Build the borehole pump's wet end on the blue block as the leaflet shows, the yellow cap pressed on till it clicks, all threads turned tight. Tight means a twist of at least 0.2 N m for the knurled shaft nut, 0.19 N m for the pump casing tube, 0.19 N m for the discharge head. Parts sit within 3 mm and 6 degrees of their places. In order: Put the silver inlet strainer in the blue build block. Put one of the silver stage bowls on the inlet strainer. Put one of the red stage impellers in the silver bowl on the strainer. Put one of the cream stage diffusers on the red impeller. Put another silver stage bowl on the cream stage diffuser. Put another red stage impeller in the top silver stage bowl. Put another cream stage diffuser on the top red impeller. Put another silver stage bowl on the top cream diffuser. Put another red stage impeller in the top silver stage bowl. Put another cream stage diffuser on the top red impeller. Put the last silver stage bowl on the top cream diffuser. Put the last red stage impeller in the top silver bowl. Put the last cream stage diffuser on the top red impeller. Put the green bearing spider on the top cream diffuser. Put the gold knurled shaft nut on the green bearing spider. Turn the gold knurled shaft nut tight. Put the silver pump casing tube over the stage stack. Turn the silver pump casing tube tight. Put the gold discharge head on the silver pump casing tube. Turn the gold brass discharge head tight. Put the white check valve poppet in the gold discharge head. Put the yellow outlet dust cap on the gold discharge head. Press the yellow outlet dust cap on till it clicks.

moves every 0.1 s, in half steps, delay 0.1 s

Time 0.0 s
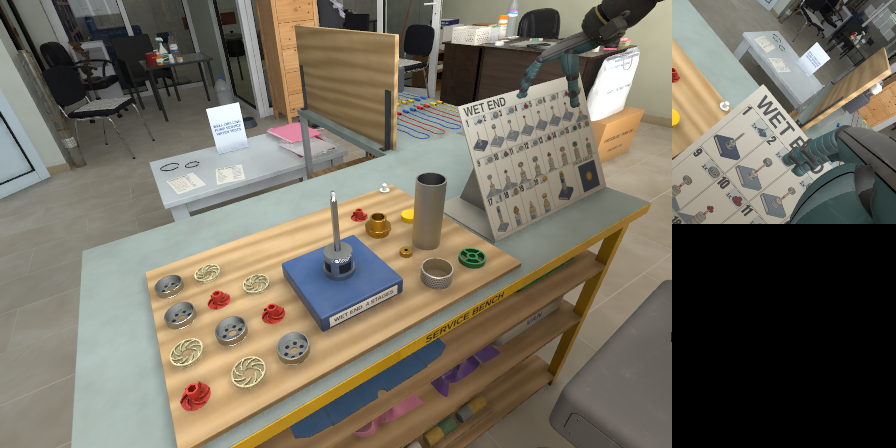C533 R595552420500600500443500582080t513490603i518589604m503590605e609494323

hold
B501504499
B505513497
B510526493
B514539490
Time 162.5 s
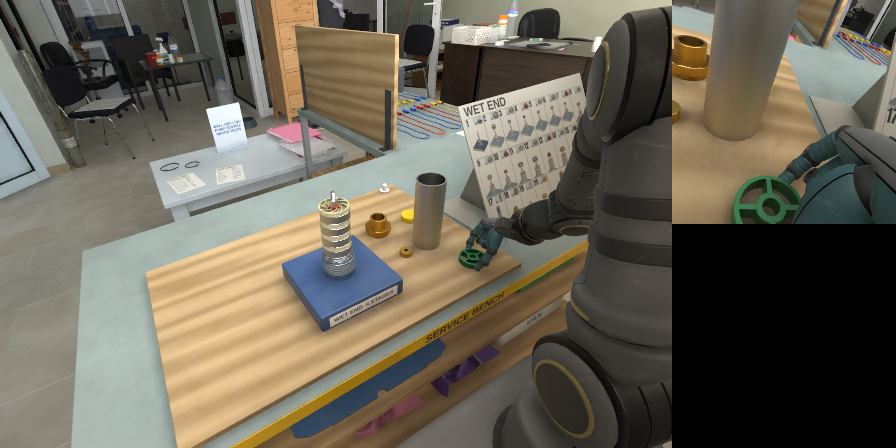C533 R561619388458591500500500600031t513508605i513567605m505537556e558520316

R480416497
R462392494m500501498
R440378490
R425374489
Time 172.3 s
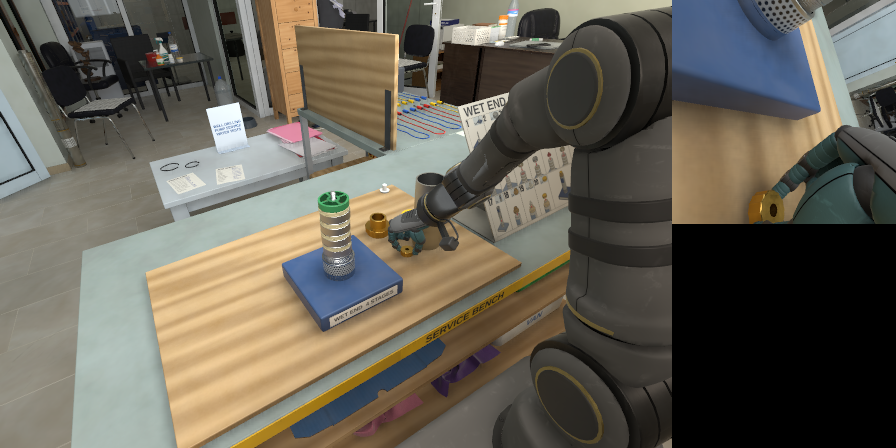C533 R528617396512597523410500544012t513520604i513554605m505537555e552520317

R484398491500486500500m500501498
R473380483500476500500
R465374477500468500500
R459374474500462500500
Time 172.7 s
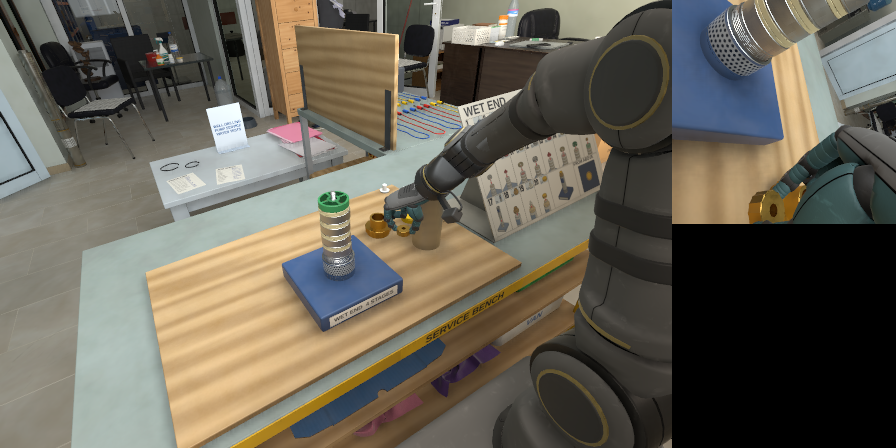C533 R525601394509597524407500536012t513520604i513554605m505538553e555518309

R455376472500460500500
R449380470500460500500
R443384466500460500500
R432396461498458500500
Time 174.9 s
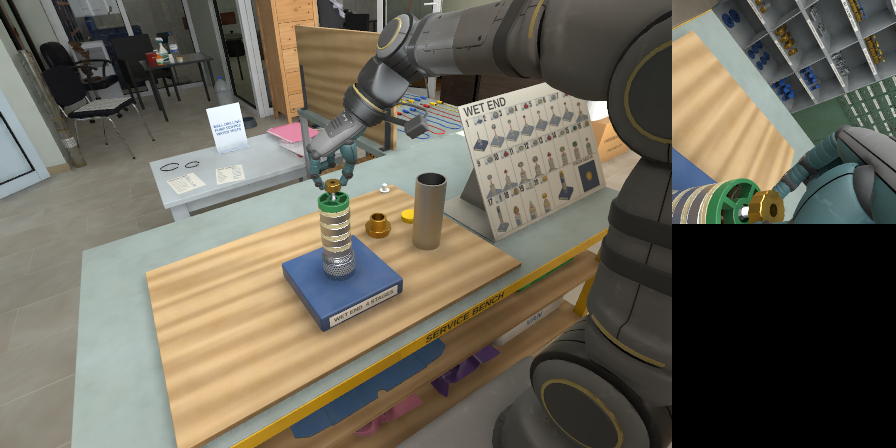C533 R494567375493596525403500474012t513520604i513554605m505538553e555517303

R500512500
R500512500
R500512500
R500510502
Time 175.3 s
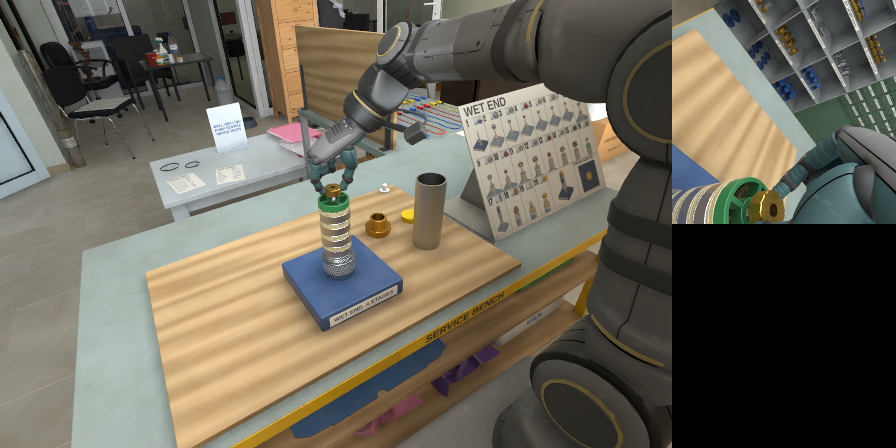C533 R494569375493597525403500474012t513520604i513554605m505538553e555517303

hold
hold
hold
R500502502500516500500
R500502502500534500500
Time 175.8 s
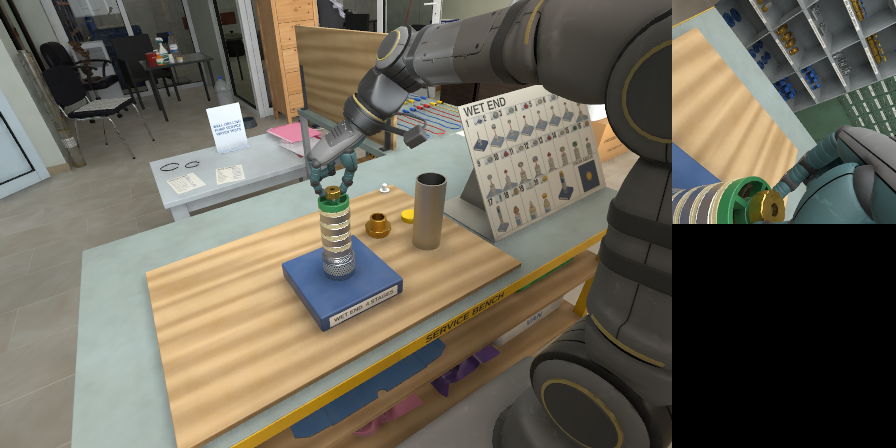C533 R494570375493596525403500474012t513521604i513554605m505538553e555517303

R500502502500546500500
R498502502500552500500
R498500502500552500500
R498500502500554500500
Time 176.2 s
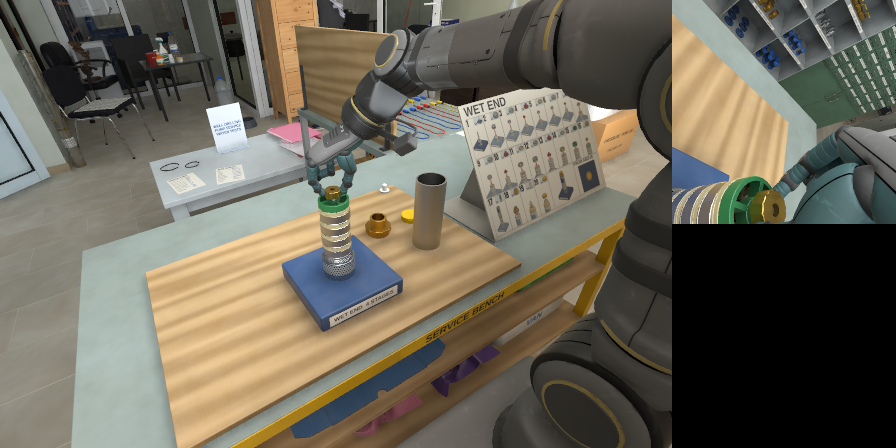C533 R493570375500597526400500498012t512521604i513554605m505538553e557517299

R498500504500554500500
R498500504500554500500
R500500504500552502500
R500500504500552502500
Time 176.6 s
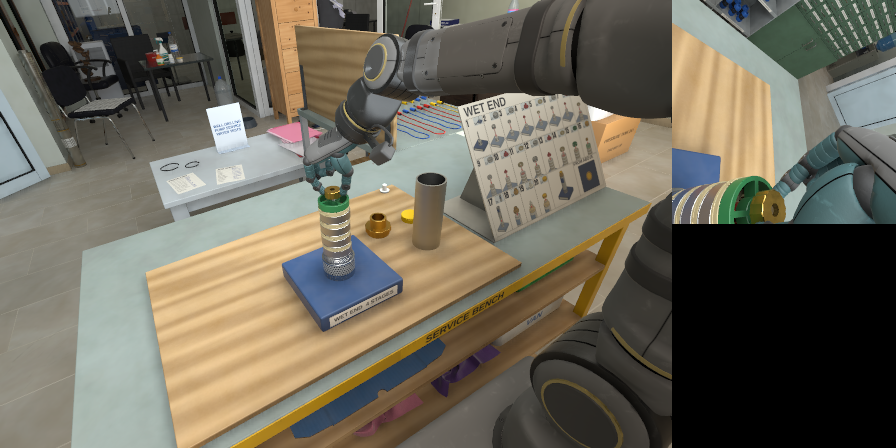C533 R493570376508597525404501528012t512521604i513554605m505538553e559517295

R500502504500554502500
R498502504500554500500
R498500504500554500500
R500500504500554500500
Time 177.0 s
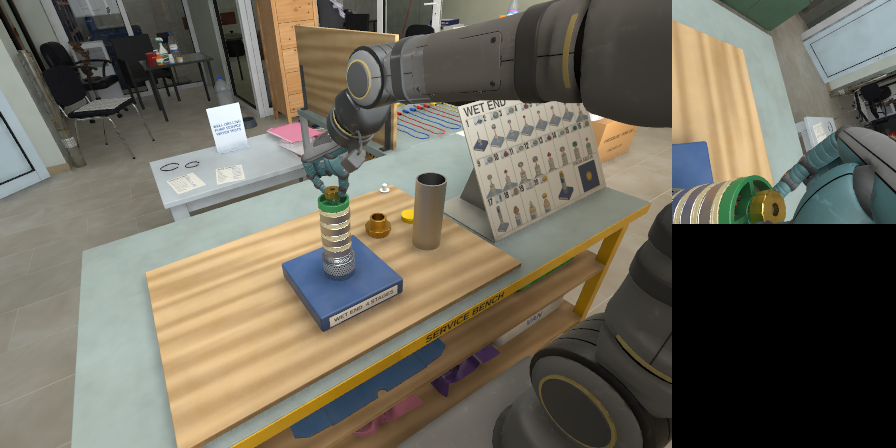C533 R493570376514597522416500554012t512521604i513554605m505538553e559517293

R500500504500554500500
R500500504500552500500
R500500504500538502500t503510498
hold
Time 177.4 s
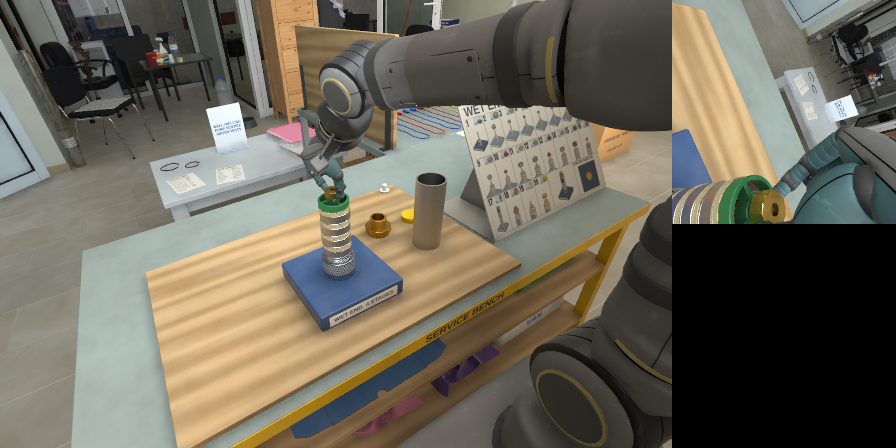C533 R493570376520597517435500576012t512521604i513554605m505538553e557517293

hold
R500502502500502500500
hold
hold
hold
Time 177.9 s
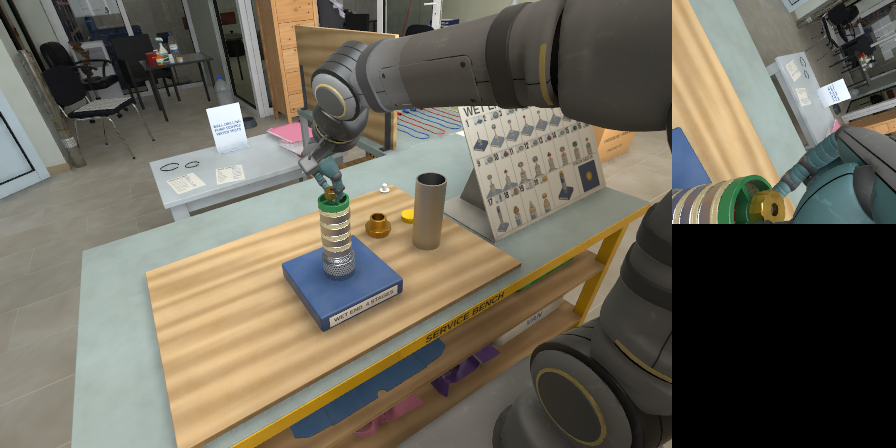C533 R493570376521597516440500580012t513521604i513554605m505538553e556517293

R502500502498498502500t501505499i501496499
R502500502496494504500t501500500i500499500
R506498502488488512500t500499500i500501500
R508496502481480523500t500498500i500501500
R508496504473474529500t500498500i500502500
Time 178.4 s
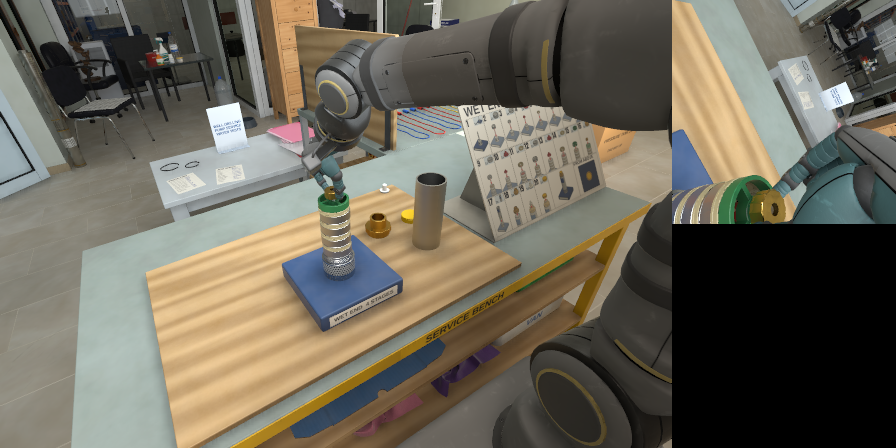C533 R493570376518597514438500578014t513520604i513555605m505538553e556517293

R508496506471466529500t500497500i500502500
R504496506477442519500t500496500i500506500m500499503
R502496504486414511500t500497500i500506499m500499506
R498496502496392506500t500499500m500498506
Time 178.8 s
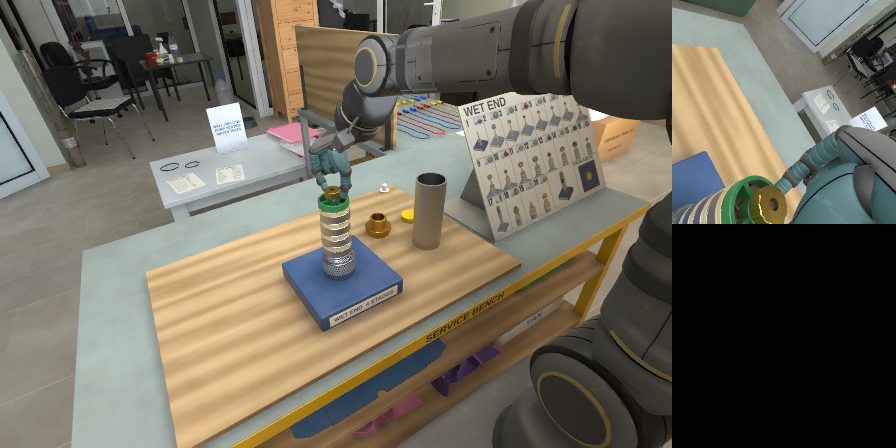C533 R494570376503600501425502566018t513517604i512559606m505537553e558517295

R498498502500380504500i500501500m500500505
R498498502500376504500m500500504
R500498504500376502500
R500500504500376502500m500500502
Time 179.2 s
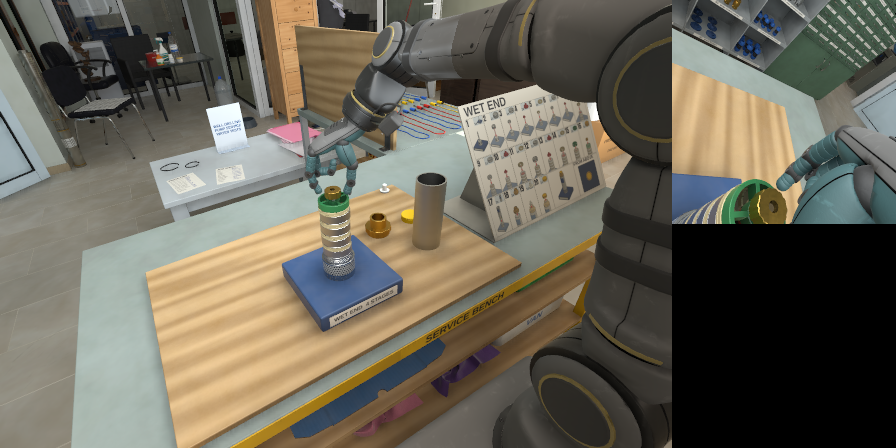C533 R494569376501600500400501510021t513516604i512563605m505536560e554518306

R500500502500376502500e460540604
R502500500500376502500
R502500500498384500500
R502500502498416500500
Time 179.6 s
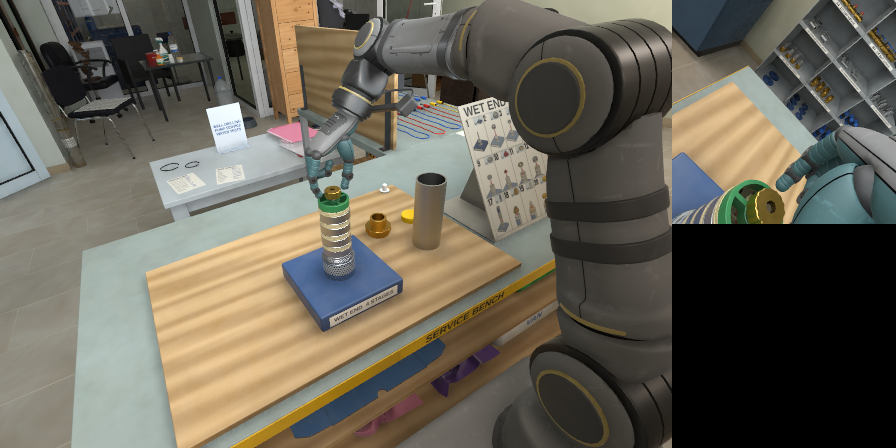C533 R494569376500600501417501444020t513516604i512563605m505536562e547523323

R502500502
R502500500500482500500
hold
hold
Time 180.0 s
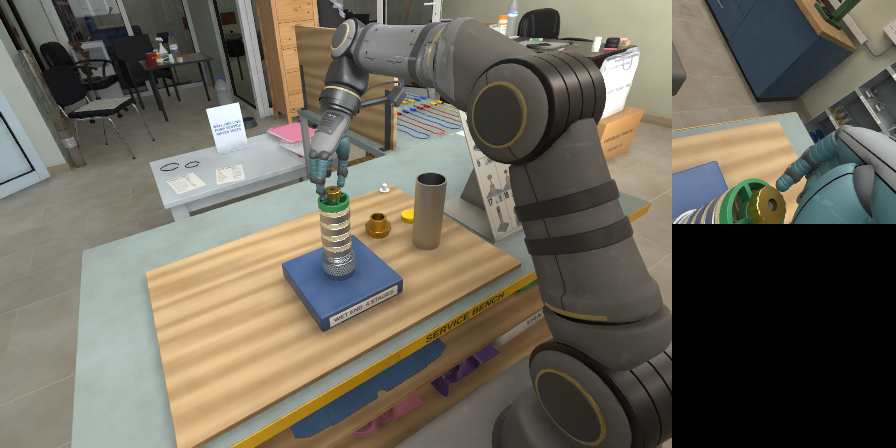C533 R494569376500600500443500418020t513516604i512563605m505536562e543528331

hold
R500500500500502500500t500505500i500495500
R500500500500504500500
R500502500500508500500i500495500
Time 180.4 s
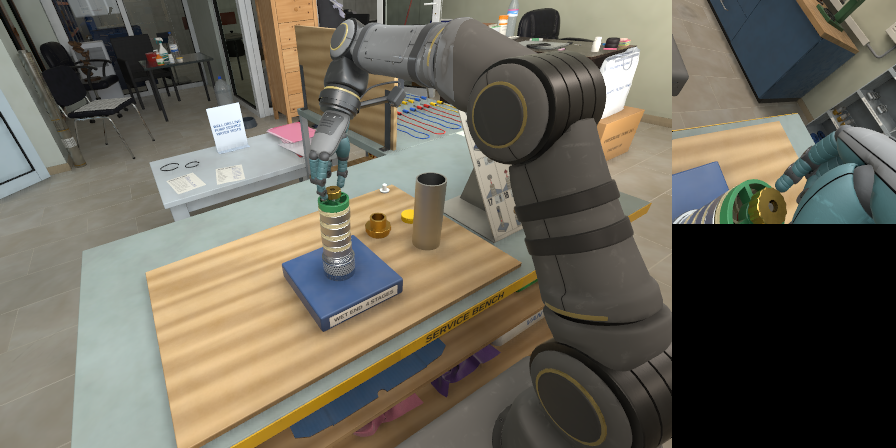C533 R494569376500600500443500418017t513518604i512561605m505536562e543528331

R500502500500512500500t500504500i500494500
R500502500500524500500t500501500i500494500
R502502500500542500500t500502499i500496499
R502500500500576500500t501510497i502490497m500500499
